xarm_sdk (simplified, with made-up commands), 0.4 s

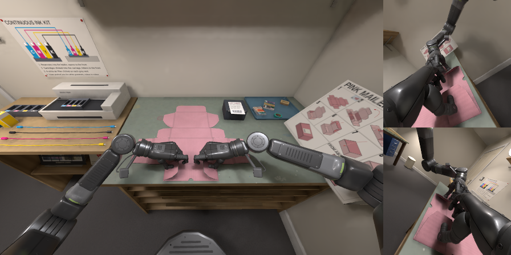R 396 -52 34, 1 45 -89, 1 89 45, 23, tips 19 21 105, 17 74 107, 6 44 75, -10 40 66, -21 40 59. L 397 44 34, 0 -46 -89, 1 89 -46, 23, tips 20 -21 105, 17 -74 107, 6 -44 75, -10 -41 66, -22 -39 60. Base. Head -1 38. Camera 135 -2 510, 71 -1 -70, -1 -100 0
right.set_servo_cartesian([395.6, -51.8, 33.5, 153.1, 0.1, 179.4])
right.set_gripper_position(203)
right.move_thumb(19.1, 20.9, 105.5)
right.move_index(16.5, 74.0, 107.4)
right.move_middle(6.2, 43.6, 74.7)
right.move_ring(-10.2, 39.9, 65.7)
right.move_little(-21.3, 39.5, 59.3)
left.set_servo_cartesian([397.1, 43.8, 34.0, -152.9, 0.2, 179.7])
left.set_gripper_position(203)
left.move_thumb(20.2, -20.9, 105.5)
left.move_index(16.5, -74.0, 107.3)
left.move_middle(6.0, -43.6, 74.8)
left.move_ring(-9.8, -40.7, 65.7)
left.move_little(-21.7, -39.5, 59.6)
base.move(0.0, 0.0, 0.0)
head.move(-0.8, 38.2)

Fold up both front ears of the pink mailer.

right.set_servo_cartesian([396.0, -72.4, 42.0, 165.8, -0.1, 179.3])
right.set_gripper_position(207)
right.move_thumb(17.2, 19.9, 106.5)
right.move_index(16.6, 74.0, 108.2)
right.move_middle(6.3, 43.6, 74.8)
right.move_ring(-10.4, 39.9, 64.9)
right.move_little(-20.8, 39.5, 59.4)
left.set_servo_cartesian([396.9, 65.1, 42.4, -165.6, 0.2, 179.7])
left.set_gripper_position(212)
left.move_thumb(17.4, -19.8, 106.5)
left.move_middle(6.0, -43.6, 74.9)
left.move_ring(-9.8, -40.8, 65.6)
left.move_little(-21.6, -39.5, 59.7)
head.move(-0.9, 38.2)
